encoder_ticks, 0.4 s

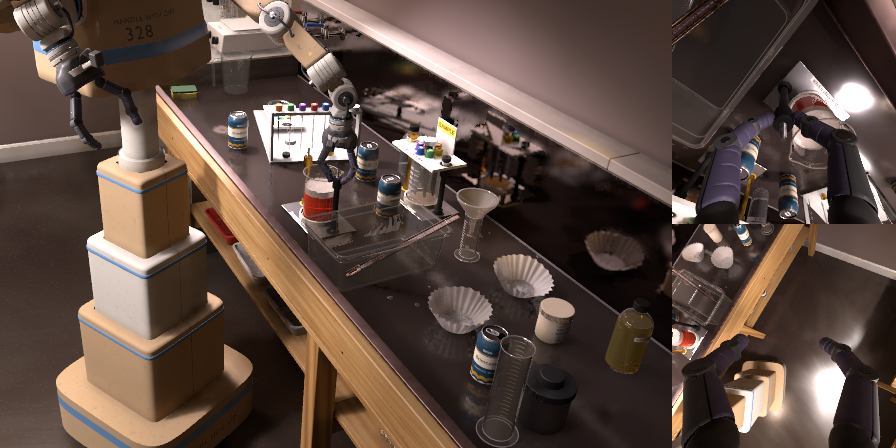R joints 104 80 -74 118 -83 4 -139, 415 -420 486, 54 17 -82, 3 -98 -18, 84, tips 0 -51 146, 0 50 146. L joints 79 -7 -141 20 -55 39 154, 514 210 181, 0 1 -100, -95 -31 0, 18, tips 0 16 146, 0 -18 146. Torso joints 746. Base. Camera 1450 -1269 1059, -46 73 -50, 82 56 7
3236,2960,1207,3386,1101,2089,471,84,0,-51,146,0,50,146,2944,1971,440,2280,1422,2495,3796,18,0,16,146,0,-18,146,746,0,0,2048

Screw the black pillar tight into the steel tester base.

3236,2960,1207,3386,1101,2089,471,84,0,-51,146,0,50,146,2937,1967,420,2275,1441,2508,3812,2,0,6,142,0,-4,141,746,0,0,2048
